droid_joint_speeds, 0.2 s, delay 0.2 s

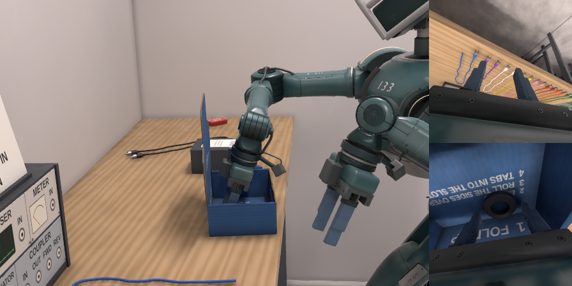R joints 89 13 -96 99 -112 82 -94, 471 16 32, 34 1 -94, -2 100 0, 74. L joints 130 113 -102 139 -96 98 -144, 297 421 152, 41 7 -91, -19 98 -1, 51. Torso joints 293. Base. Camera 430 1413 595, 4 -96 -28, -100 -3 -5

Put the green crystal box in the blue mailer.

[0.26, 0.36, 0.21, 0.32, 0.29, 0.31, 0.19, 0.33, 0.00, -0.01, 0.00, 0.00, 0.00, 0.00, 0.01, 0.54, -0.001, 0.000, 0.000, 0.00]
